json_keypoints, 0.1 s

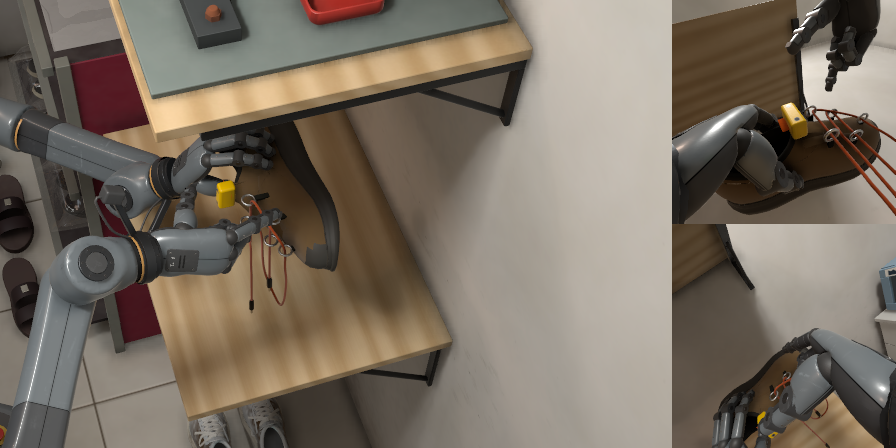R 572 -155 376, 62 70 -35, 75 -67 -1, 71, tips 17 -13 122, 29 105 124, 6 44 75, -13 40 67. L 649 -55 300, 90 -44 -5, -5 2 -100, 58, tips 18 -9 124, 27 -81 125, 6 -85 125, -16 -88 121. Camera 324 -1005 1558, 25 53 -81, 93 -36 5
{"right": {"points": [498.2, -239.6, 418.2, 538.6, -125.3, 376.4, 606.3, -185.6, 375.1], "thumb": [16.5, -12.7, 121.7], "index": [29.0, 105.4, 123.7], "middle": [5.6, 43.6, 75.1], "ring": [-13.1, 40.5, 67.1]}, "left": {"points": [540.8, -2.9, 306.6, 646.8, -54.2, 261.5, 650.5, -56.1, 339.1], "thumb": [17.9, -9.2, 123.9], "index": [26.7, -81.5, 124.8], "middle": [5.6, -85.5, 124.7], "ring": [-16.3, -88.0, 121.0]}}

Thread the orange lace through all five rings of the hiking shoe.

{"right": {"points": [497.4, -239.5, 418.6, 538.0, -125.3, 376.8, 605.5, -185.5, 375.6], "thumb": [16.7, -12.8, 121.7], "index": [29.2, 105.6, 123.7], "middle": [5.6, 43.6, 75.2], "ring": [-13.2, 40.5, 67.2]}, "left": {"points": [540.1, -2.7, 307.4, 646.6, -54.4, 270.5, 649.2, -55.6, 333.1], "thumb": [24.0, -60.2, 106.9], "index": [26.7, -53.7, 118.9], "middle": [5.6, -70.5, 122.2], "ring": [-22.3, -82.3, 120.8]}}
